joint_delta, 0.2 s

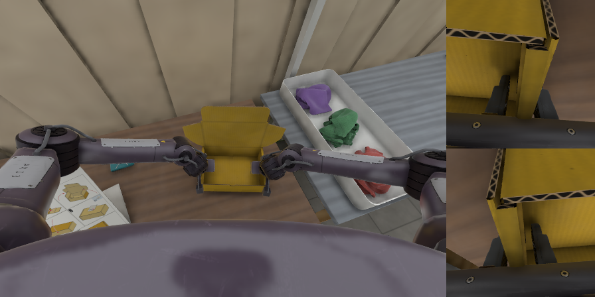R joints 51 44 -98 97 -34 -45 122, 442 -162 804, 39 -1 -92, 2 100 0, 26. L joints 60 29 -107 91 -39 -44 136, 452 87 803, 39 -2 -92, 2 100 -1, 26. Torso joints 844. Base. Head 0 60. Camera 112 1 1539, 50 0 -86, 0 -100 0

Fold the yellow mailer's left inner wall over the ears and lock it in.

R498521486536536473481501 L497510490527522464495540 T498
